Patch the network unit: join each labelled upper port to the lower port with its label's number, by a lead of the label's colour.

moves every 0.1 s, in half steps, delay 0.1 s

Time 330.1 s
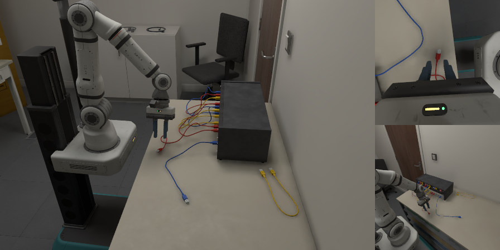C531 R468672511494595468402500519030e404553534

hold
hold
R498506496491506495495
R499512492483512490500
R499516492477516488500
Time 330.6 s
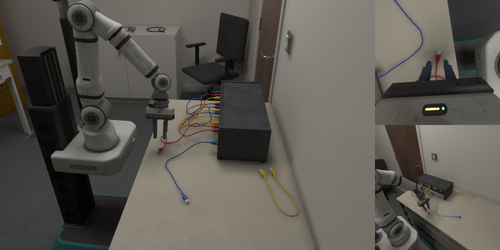C531 R468673510495593465402503522030e404553535

R496520491475518487500
R496524491475518487500
R498528490478516490500
R499530492484514494500
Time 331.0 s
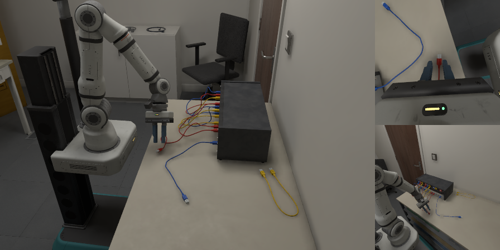C531 R467678508498586449407517532025e410553535

R500530496490510496500
R502520499
hold
R500500500500500500500
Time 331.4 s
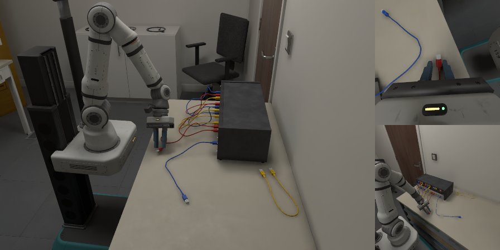C531 R468683507498583444409522536025e420555537

hold
hold
R498506501502506504500
R498512501504510505500
R501514502505510507500
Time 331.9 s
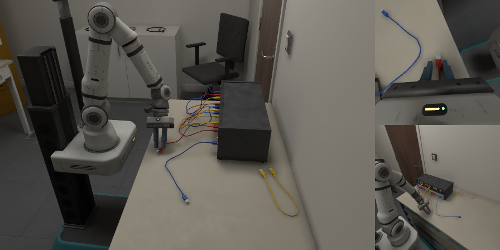C531 R467683508496583444410521538025e421555537

R498510501504508505500
hold
R500502500501502502500
R500500500500502500475
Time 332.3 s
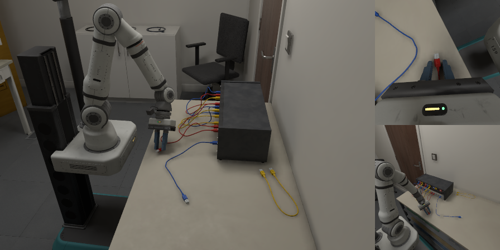C531 R467685508490584447411517543025e425556536

R500500500500500500500
hold
hold
hold
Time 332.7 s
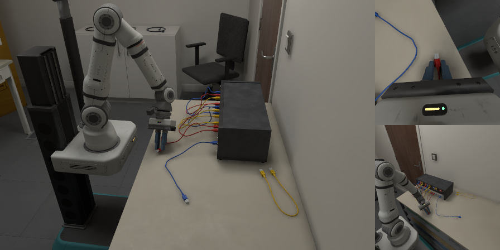C531 R467685508490584447411517543017e425556536

hold
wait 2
R504474500501494502500
R509450501502486506500
R516444502507468512500
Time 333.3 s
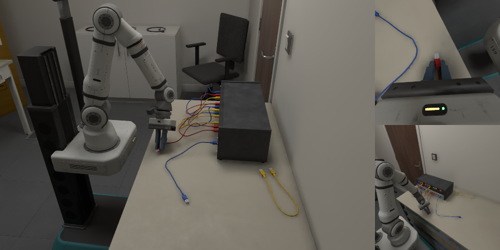C531 R468684508490584447411516542016e423556536

R527452502510452518500
R537460500507442521500
R544464501507438521500
R551468502505434522500
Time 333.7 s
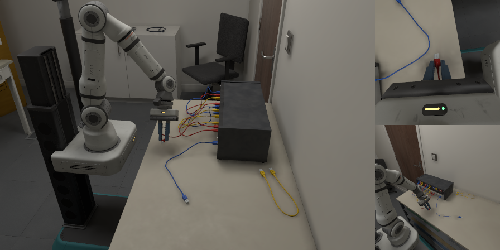C531 R473673508497586449401503512016e412554536

R555470501504434520500
R557472502502434521500
R560474503501434519500
R562478502499434518500
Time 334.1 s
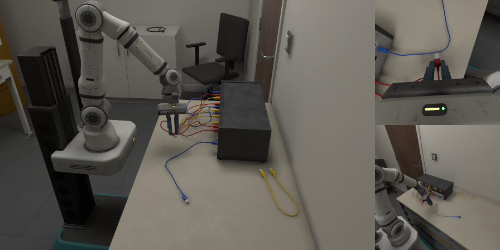C531 R484666508506588453407488465016e411553535

R563478500497434519500
R565480499495434519500
R565482499493434518500
R563484500491436515500
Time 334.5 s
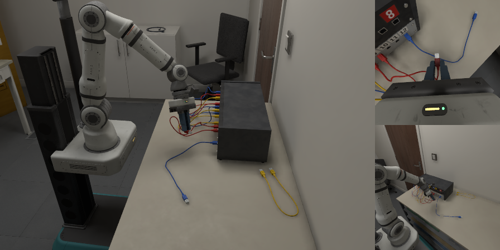C531 R498662508515589457437475426012e414554535

R563488500490438513500
R562494498493448509500
R558500497495460509500
R549504497495476504500
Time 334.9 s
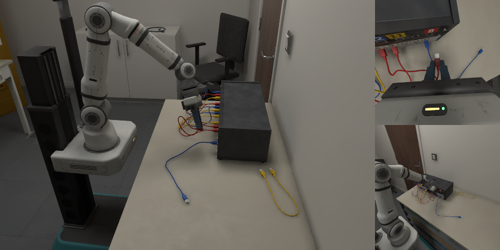C531 R511659508525588460477466409012e420555534

R538504497498492501500
R523500497
hold
hold
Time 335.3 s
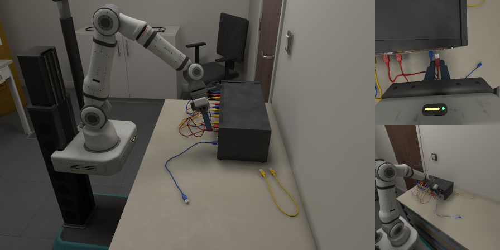C531 R520660507527588462487464408012e426557534

hold
hold
R500500500513500501500
R500500500526500500500
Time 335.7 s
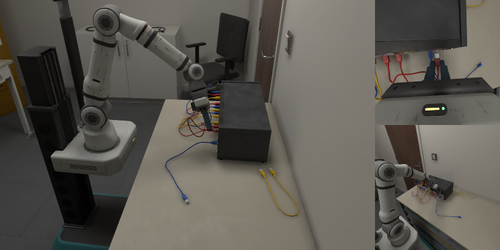C531 R520660507527588462487464408012e426557534

R504500498537498500500
R503500501541498500500
R504498500534498499500
R504496500525500498500
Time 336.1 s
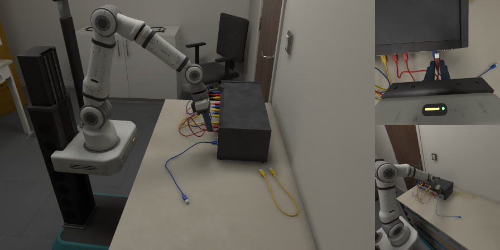C531 R520660507527595484488487402012e426556530

R501498502515500500500
hold
hold
hold
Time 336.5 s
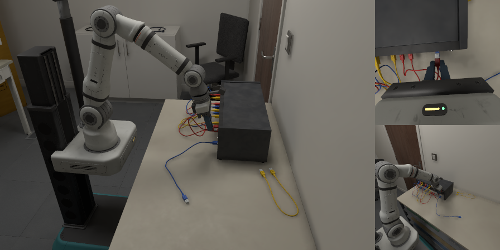C531 R520660507527596496488500401012e426557528

hold
R504500498498500501500
R508500499499500503500
R511500500
R508500499
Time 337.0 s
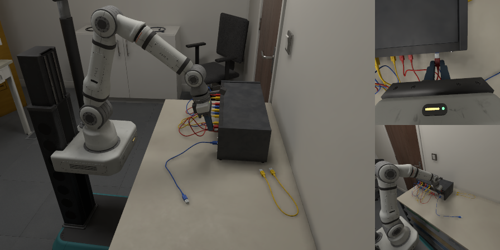C531 R521660507526596496488499401012e427557528

R508500499
R513500499
hold
hold
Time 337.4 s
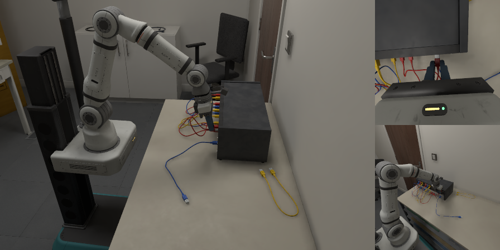C531 R522660507525597496488499401012e429557528

R508498499
R503496501
R498494501
R494494502
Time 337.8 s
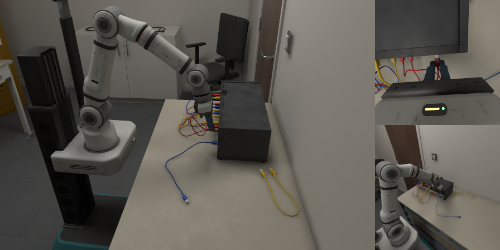C531 R522660507525597496488499401012e428557528

R494498500
hold
hold
hold
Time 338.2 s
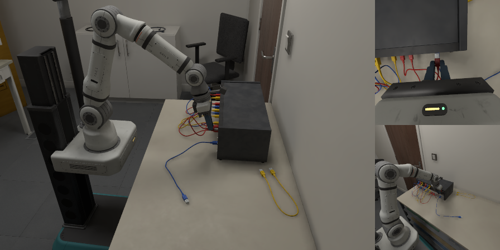C531 R521659507526596496488499401012e427557528

R503500501
R506500500
R508500499
R508500499
R506500500
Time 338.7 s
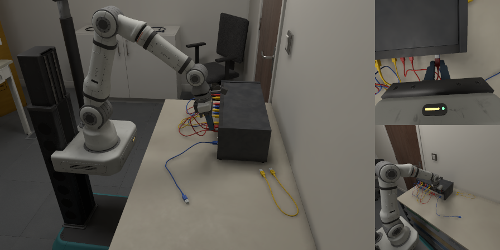C531 R522659507526597496488499401012e427557528

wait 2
R503500501
R509500501
R515500500
R517500499
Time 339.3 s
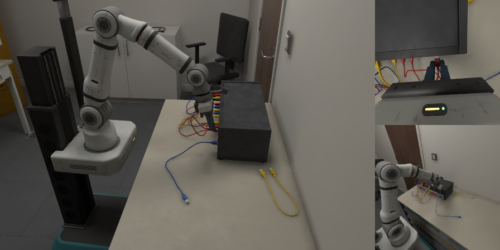C531 R523659507526597496488499401012e428557528

R513500499
R513500499
R513500499
hold
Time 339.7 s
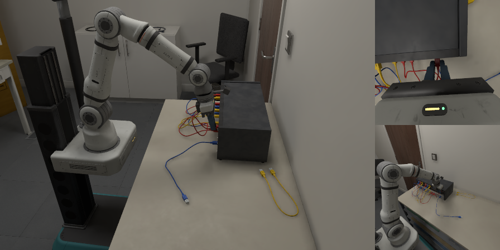C531 R524659507524597496488499401012e430558528

R515500500
hold
hold
hold
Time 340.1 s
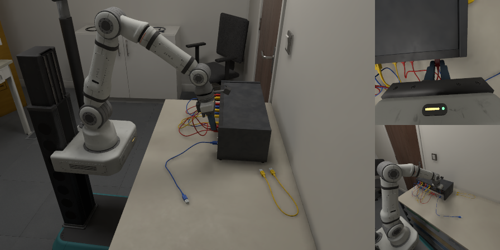C531 R524659507524597496488499401012e430558528

hold
R517500499
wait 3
R515500500
hold
R517500499
hold
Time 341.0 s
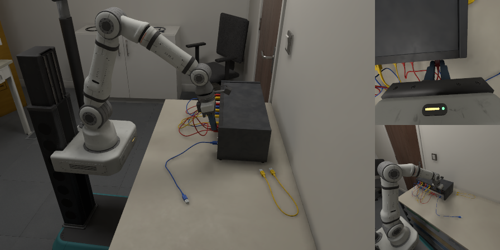C531 R524659507524597496488499401012e431558528

hold
R515500500500500496500
hold
hold
R503502501499500498500
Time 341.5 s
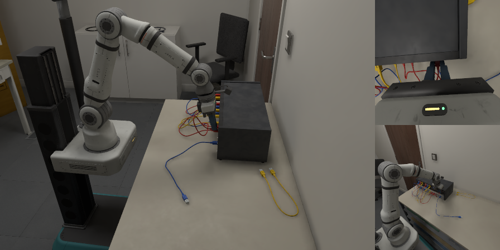C531 R525659507524597496488499401012e431558528

R501500502500500496512
hold
hold
hold
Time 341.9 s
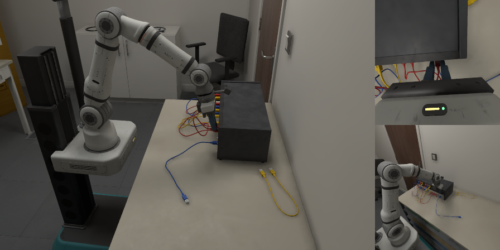C531 R525659507525597496487499401019e430558528

R497496499
R491476499
R485456495500502500500
R479456476498512496500
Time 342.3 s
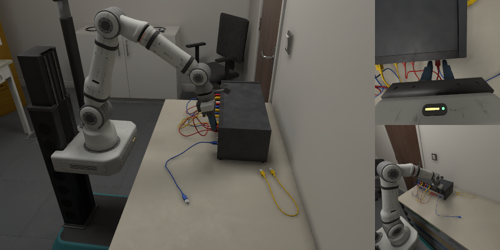C531 R524657507525597496488499401024e429558528

R473476451500524494506
R466500419499538492500
R458518396496548491500
R454528385493552490500
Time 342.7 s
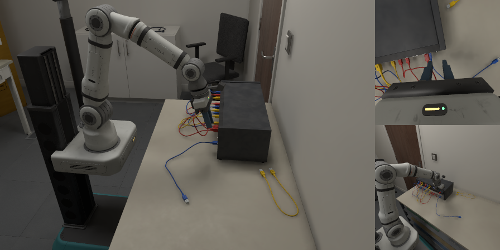C531 R518652497528595491471500404026e422556528

R451530384493554490500
R450532382492552491500
R450534382492552491500
R448536383491550493500
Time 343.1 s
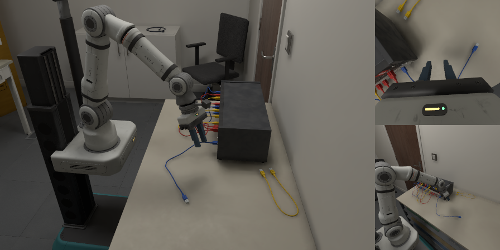C531 R508658472529593476437499422030e420556524

R449538385491548493500
R452538392491546495500
R457538403492542497500
R469536433495530498500
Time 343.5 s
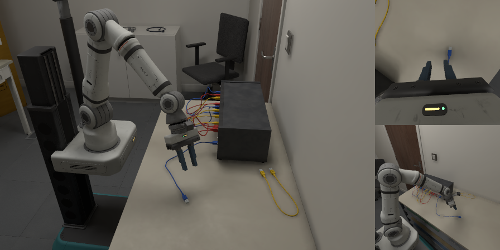C531 R497666448523589461414500449030e424558516

R484534461497516499500
R493520483498506501500
hold
hold
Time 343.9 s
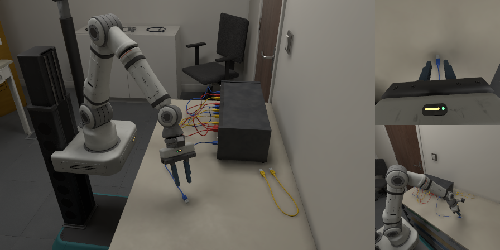C531 R493673439518588457408500462030e428560510

hold
hold
R502526499500502500500
R501550497500504500500
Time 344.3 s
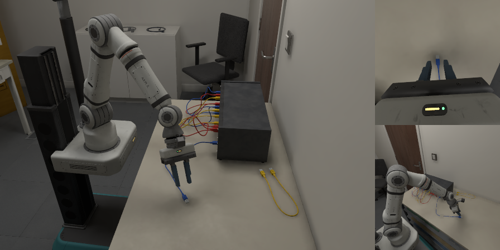C531 R493673438518588456408499462030e428560510

R503558497
R500550500
R498538501
R500528500
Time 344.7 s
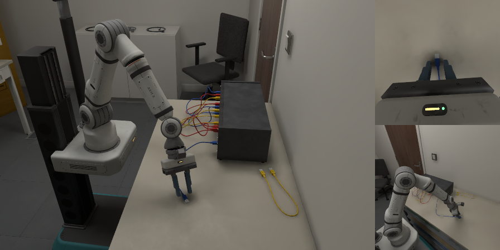C531 R493684438517588456407499463030e434564505

R500514500
hold
hold
R500502500500500500470
hold
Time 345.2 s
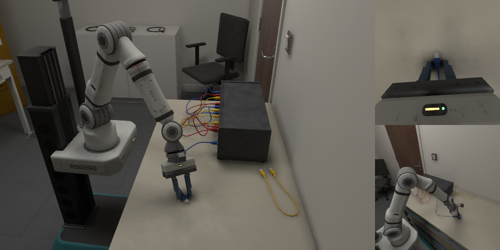C531 R493687438517588456407499463030e436565504

hold
hold
hold
hold
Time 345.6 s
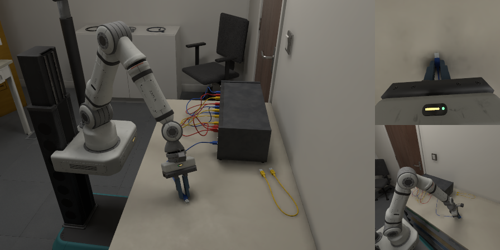C531 R493687438517588456407499463013e436565504

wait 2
R498474512500496500500
R496448528500492500500
R493434566500482500500
R490442600500472500500
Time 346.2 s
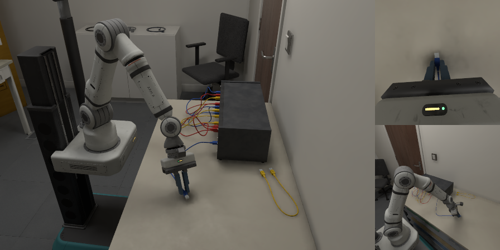C531 R493682441518588456408500461012e432563507

R489452622501468502500
R487462629503466503500
R490472635506464504500
R490478637506462504500
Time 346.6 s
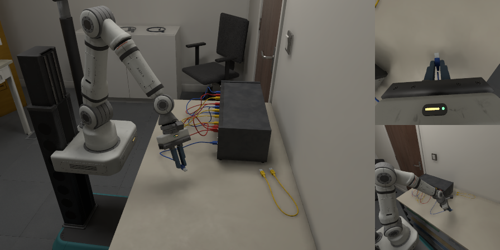C531 R491671465526588461419499441012e418555523

R491482638506462504500
R496484639507462506500
R503484640507462506500
R513484638506460504500
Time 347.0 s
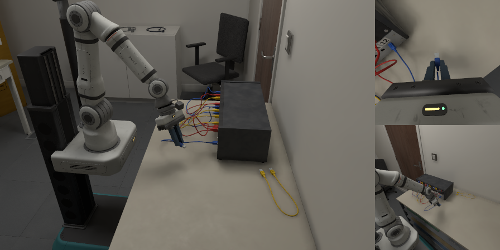C531 R489666494533590472438498422012e403553533

R532482632503458503500
R554480623503456501500
R583480604500456496500
R604480577498460490500
